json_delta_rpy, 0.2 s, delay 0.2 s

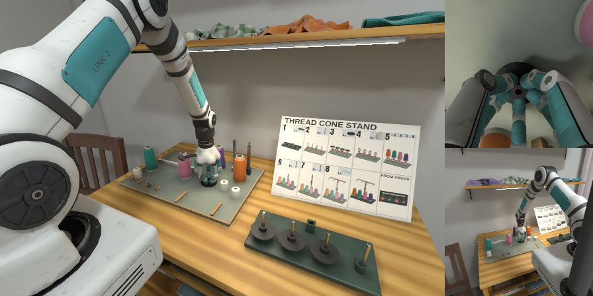R 606 84 27, 0 -1 -100, 99 -10 0, 17, tips 0 -16 147, 15 -4 147, 10 13 147, -10 13 147, -16 -5 147. Base. Camera 11 -301 490, 80 43 -42, 46 -89 -3

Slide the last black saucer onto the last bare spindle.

{"arm": {"position": {"x": -1.9, "y": -3.9, "z": 18.8}, "grip": 0.01}}
